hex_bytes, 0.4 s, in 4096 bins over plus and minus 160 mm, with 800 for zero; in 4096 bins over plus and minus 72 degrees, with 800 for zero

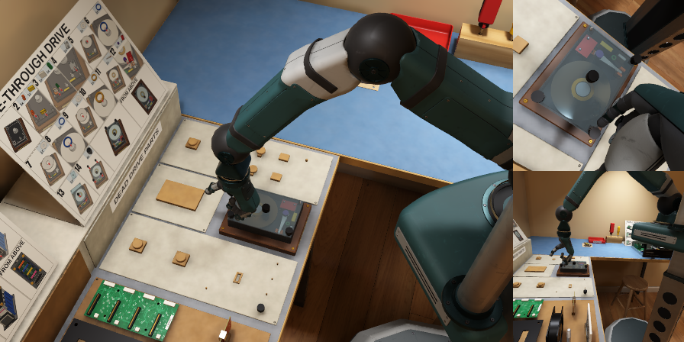R -68 1058 742, -53 80 28, 71 60 -37, 49, tips 15 3 125, 15 90 125, 6 44 74. Base. Camera 1145, 0 79 62, 100 0 0

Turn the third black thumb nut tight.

88C7DB8207FA9F7A9C7E1800800800800800800800800800800800800
